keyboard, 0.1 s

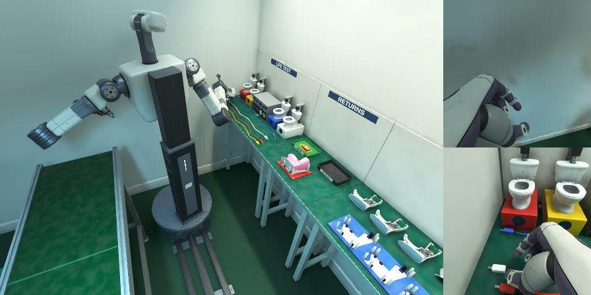R 43 843 1696, -12 82 56, 98 0 22, 12, tips 15 28 124, 15 65 125, 6 44 74, -10 40 66, -22 39 59. L -731 769 1311, 51 82 26, 45 0 -89, 12, tips 15 -28 124, 15 -65 125, 6 -44 74, -10 -40 66, -22 -39 59. Base. Camera 894, -1 63 78, 100 2 0

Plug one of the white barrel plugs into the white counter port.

R> a1 f1 w2
